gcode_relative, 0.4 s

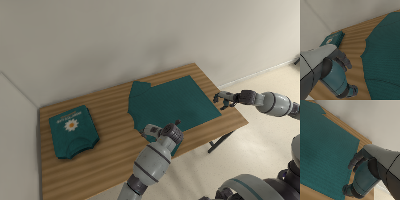R 641 -227 113, -1 0 -100, 100 5 -1, 51, tips 21 22 153, 30 94 155, 6 94 154. L 555 358 145, 2 0 -100, -74 -67 -2, 55, tips 21 -20 153, 30 -96 155, 6 -96 155. Base. Camera 198 529 1080, 55 -22 -81, -34 -94 3

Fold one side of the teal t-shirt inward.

T1 G91 G1 X-3.9 Y-6.8 Z-26.9 A0.0 B0.1 C0.3 S51.9
T2 G91 G1 X-19.4 Y-66.4 Z-37.0 A0.0 B-0.1 C-2.8 S55.2
